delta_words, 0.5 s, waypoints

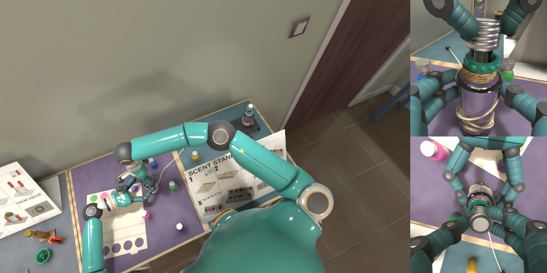R -269 863 295, 0 100 0, -71 0 71, 20, tips 0 -18 145, 12 17 146, -12 20 147. L -275 938 294, 80 25 55, 57 -1 -82, 43, tips 0 30 145, 12 -31 146, -12 -29 147. Base. Camera 1022, -3 87 49, 100 3 0

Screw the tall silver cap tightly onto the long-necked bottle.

R left 2 down 1 near 1 cw 60 tipright 1 close 15t500528485i500477490m500473489 L left 2 tipaway 0 close 15t500469488i500527492m500528490 B500500500
